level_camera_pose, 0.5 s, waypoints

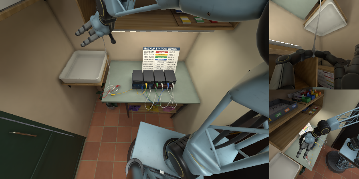R -214 299 615, -46 65 60, -80 0 -60, 3, tips 0 -16 158, 30 126 155, 0 11 160, -30 121 161. Base. Camera 899, 0 83 55, 100 0 0
R447575404454565560420500440003t500500500i500500500m500500500r500500500 B500500500

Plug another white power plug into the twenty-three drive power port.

R447574404455565561420500440000t500517488m500471478r500502498
